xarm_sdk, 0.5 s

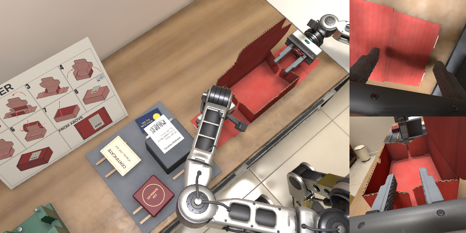R 469 -105 70, -7 98 -18, 100 7 2, 38. L 446 199 32, 0 -5 -100, -6 100 -5, 88. Camera 201 541 1059, 31 -23 -92, -59 -81 1
right.set_servo_cartesian([469.2, -105.0, 70.2, 173.7, -79.8, 100.5])
right.set_gripper_position(295)
left.set_servo_cartesian([445.8, 199.5, 32.4, -177.2, -0.2, -176.8])
left.set_gripper_position(683)

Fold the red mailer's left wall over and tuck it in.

right.set_servo_cartesian([471.9, -106.0, 48.8, 174.6, -77.8, 98.9])
right.set_gripper_position(288)
left.set_servo_cartesian([448.9, 198.6, 12.3, -177.3, -0.2, -176.8])
